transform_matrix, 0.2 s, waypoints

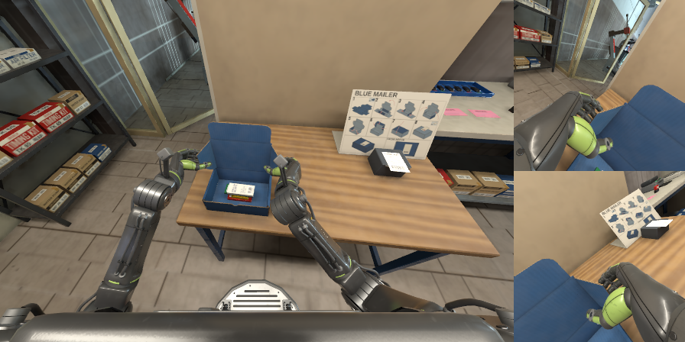R 492 -62 190, 74 48 -47, 53 -84 -4, 52, tips 15 15 125, 17 84 124, 3 80 125, -12 74 122, -28 79 110. L 516 190 189, 60 -64 -48, -72 -70 2, 50, tips 16 -14 125, 24 -82 125, 4 -76 126, -12 -75 122, -29 -79 110. Base. Head 0 50. Camera 99 0 623, 64 0 -77, 0 -100 0
right matrix: 0.417 0.534 0.735 0.492 0.227 -0.845 0.485 -0.062 0.880 -0.035 -0.474 0.190; gripper: 0.052; thumb: 0.015 0.015 0.125; index: 0.017 0.084 0.124; middle: 0.003 0.080 0.125; ring: -0.012 0.074 0.122; little: -0.028 0.079 0.110
left matrix: 0.346 -0.718 0.604 0.516 -0.332 -0.696 -0.636 0.190 0.877 0.019 -0.479 0.189; gripper: 0.050; thumb: 0.016 -0.014 0.125; index: 0.024 -0.082 0.125; middle: 0.004 -0.076 0.126; ring: -0.012 -0.075 0.122; little: -0.029 -0.079 0.110
base: 0.000 0.000 0.000
head: 0.000 0.872

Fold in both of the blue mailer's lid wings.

right matrix: 0.313 0.800 0.512 0.492 0.341 -0.598 0.725 -0.122 0.887 -0.052 -0.460 0.190; gripper: 0.059; thumb: 0.015 0.010 0.125; index: 0.021 0.083 0.126; middle: 0.004 0.084 0.125; ring: -0.012 0.085 0.121; little: -0.027 0.086 0.109
left matrix: 0.223 -0.912 0.345 0.536 -0.410 -0.409 -0.816 0.250 0.884 0.041 -0.465 0.189; gripper: 0.058; thumb: 0.016 -0.010 0.124; index: 0.021 -0.083 0.125; middle: 0.004 -0.084 0.125; ring: -0.012 -0.084 0.122; little: -0.028 -0.086 0.109
base: 0.000 -0.001 0.000
head: 0.007 0.871
